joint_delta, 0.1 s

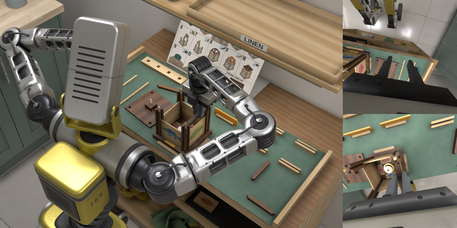R joints 106 32 -94 103 -78 90 76, 424 -96 165, 4 0 -100, -8 -100 0, 13. L joints 117 66 -88 135 117 -100 67, 278 222 211, 0 0 -100, 10 100 0, 42. Torso joints 360. Base. Camera -451 -618 1235, 55 40 -73, 59 -81 0

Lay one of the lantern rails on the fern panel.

R498498499496501501497487 B500500500
